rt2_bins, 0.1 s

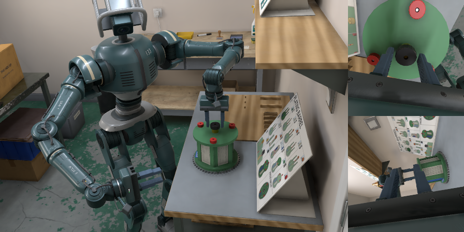R 565 -239 185, 27 96 -1, -1 -1 -100, 30. L 461 123 180, 0 0 -100, -76 -65 0, 47. Base. Camera 1310 -680 905, -71 50 -50, 62 78 -8

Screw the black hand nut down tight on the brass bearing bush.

0 128 128 128 128 128 128 186 122 132 137 128 128 128 145 128 128 128
